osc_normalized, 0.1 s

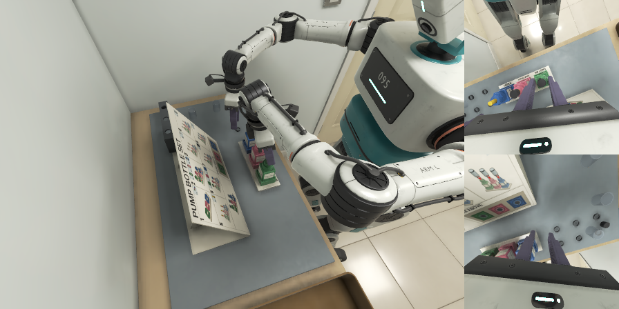R 518 -159 116, 0 0 -100, -21 -98 0, 35. L 411 47 165, -26 -1 -96, -1 100 0, 35. Base. Camera 541 467 754, -1 -59 -81, -100 3 -1

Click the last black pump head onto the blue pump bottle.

[-0.006, -0.078, 0.000, -0.006, 0.039, 0.163, 0.41, -0.004, 0.012, 0.080, 0.003, -0.013, -0.016, 0.46, 0.000, 0.000, 0.000]
